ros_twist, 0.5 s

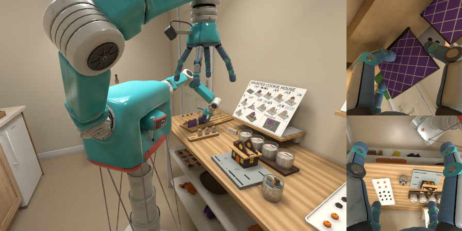R 372 -194 531, 0 0 -100, 0 100 0, 126, tips 0 -73 123, 72 0 123, 0 72 123, -72 0 123. L 183 719 66, -53 41 -74, -62 -79 0, 82, tips 0 46 123, 26 0 123, 0 -49 124, -98 0 107. Base. Camera 469 -663 598, -35 88 -33, 93 35 -5

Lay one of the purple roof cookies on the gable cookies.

right_twist: {linear: {x: 0.000, y: 0.000, z: 0.000}, angular: {x: 0.00, y: 0.00, z: 0.00}}
right_gripper: {position: 0.126}
right_thumb: {thumb_x: 0.000, thumb_y: 0.000, thumb_z: 0.000}
right_index: {index_x: 0.000, index_y: 0.000, index_z: 0.000}
right_middle: {middle_x: 0.000, middle_y: 0.000, middle_z: 0.000}
right_ring: {ring_x: 0.000, ring_y: 0.000, ring_z: 0.000}
left_twist: {linear: {x: 0.006, y: -0.011, z: 0.175}, angular: {x: 0.05, y: -0.06, z: 0.08}}
left_gripper: {position: 0.067}
left_thumb: {thumb_x: 0.000, thumb_y: 0.000, thumb_z: 0.000}
left_index: {index_x: 0.000, index_y: 0.000, index_z: 0.000}
left_middle: {middle_x: 0.000, middle_y: 0.000, middle_z: 0.000}
left_ring: {ring_x: 0.000, ring_y: 0.000, ring_z: 0.000}
cmd_vel: {linear: {x: 0.000, y: 0.000}, angular: {z: 0.000}}
